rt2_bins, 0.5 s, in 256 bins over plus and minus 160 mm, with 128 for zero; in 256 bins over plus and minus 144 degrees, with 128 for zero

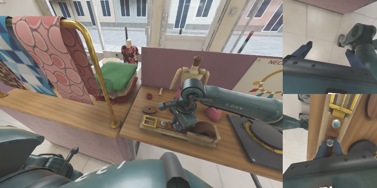R 379 -73 827, 0 0 -100, 88 47 0, 24. L 105 340 607, -1 0 -100, -1 -100 0, 110. Base. Camera 111 22 1221, 73 19 -65, 26 -97 0

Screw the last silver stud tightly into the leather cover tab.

0 128 128 130 128 128 126 165 128 128 128 128 128 128 0 128 128 128
